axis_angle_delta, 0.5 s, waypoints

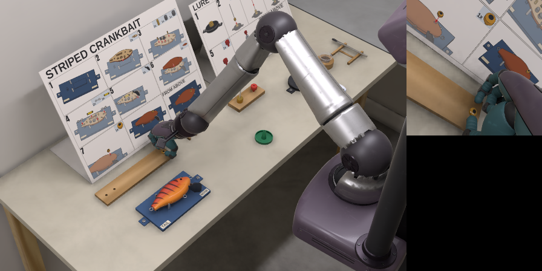R 642 35 10, 2 0 -100, 99 -12 2, 11, tips 17 29 107, 18 66 107, 6 44 75, -10 40 66, -21 39 60. Base. Camera -216 1012 1408, 41 -57 -71, -80 -59 1

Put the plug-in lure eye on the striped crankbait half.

position: 0.0 0.0 -0.3; rotation: 0.16 -0.01 -0.99 0.6; gripper: 0.6; thumb: 0.0 0.5 0.0; index: 0.0 -0.5 0.1; middle: 0.0 0.0 -0.1; ring: 0.1 0.1 0.0; little: 0.0 0.0 -0.1
base: 0.0 0.0 0.0
